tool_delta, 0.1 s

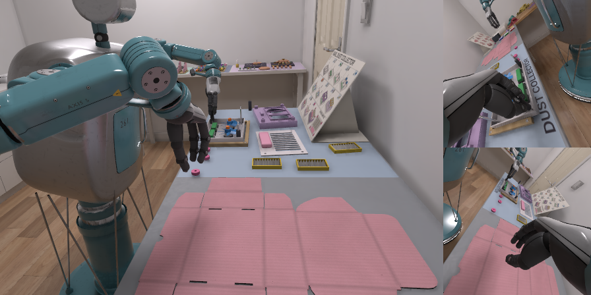R -75 252 544, 0 100 0, 44 0 90, 26, tips 15 26 124, 24 67 126, 6 67 125. L -61 350 1228, -6 100 -4, -16 3 99, 8, tips 15 -34 125, 24 -57 126, 7 -57 126. Base. Camera 418, -2 39 92, 100 6 0

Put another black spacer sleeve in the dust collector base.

R500500500500500500501t500500500i500500500m500500500 L499500515500500500492t502492498i499506498m500501499 B500500500
